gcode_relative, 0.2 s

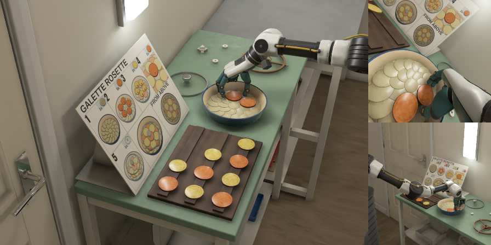R 421 -671 35, 0 0 -100, 99 -11 0, 57, tips 15 10 125, 24 83 125, 6 83 125, -10 40 63, -22 39 57. Base. Camera 694 721 1033, -6 -78 -63, -100 7 0

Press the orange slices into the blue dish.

G91 G1 X0.3 Y0.9 Z5.6 A0.0 B0.0 C0.0 S57.8
M100 (ring) 0.0 0.0 1.5
M100 (little) 0.8 -0.1 1.6
